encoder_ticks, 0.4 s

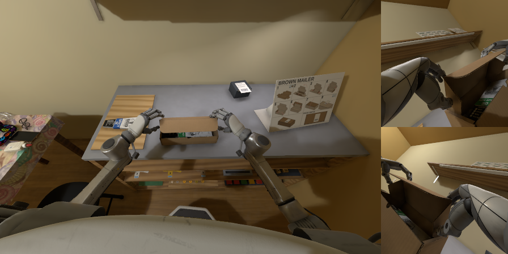R joints 5 24 -23 95 -56 26 83, 583 -82 950, 53 65 -55, 37 40 84, 56, tips 13 15 134, 24 87 136, 7 87 135, -11 88 131. L joints -9 33 -17 109 -48 13 81, 541 203 968, 66 -50 -57, -50 27 -82, 53, tips 13 -16 134, 25 -85 135, 6 -86 135, -11 -86 131. Torso joints 800. Base. Head 5 53. Camera 128 7 1491, 60 5 -80, 9 -100 0
2106,2325,1785,3128,1411,2338,2991,56,13,15,134,24,87,136,7,87,135,-11,88,131,1949,2420,1858,3287,1498,2196,2969,53,13,-16,134,25,-85,135,6,-86,135,-11,-86,131,800,0,0,2048,2106,2648

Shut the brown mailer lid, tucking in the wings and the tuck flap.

2105,2324,1786,3127,1411,2339,2990,55,13,15,134,24,85,135,7,87,135,-11,88,131,2011,2702,1721,3454,1606,1922,3202,48,13,-18,134,25,-83,136,6,-84,136,-11,-85,131,800,0,0,2048,2108,2648
